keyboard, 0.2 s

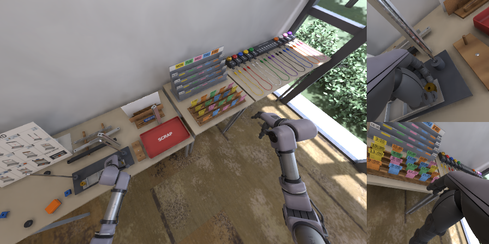R 400 599 277, 0 100 0, 0 0 100, 96, tips 15 -12 123, 26 105 124, 5 106 125, -16 106 122, -40 102 103. L -408 838 124, 0 100 -1, 59 0 -80, 17, tips 16 -30 124, 22 -62 124, 5 -63 124, -11 -40 59, -27 -37 54. Base. Head 0 63. Camera 885, 0 89 45, 100 0 0

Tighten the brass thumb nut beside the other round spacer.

L> e24 x15 ring 0 -1 -1 little 0 -1 -1
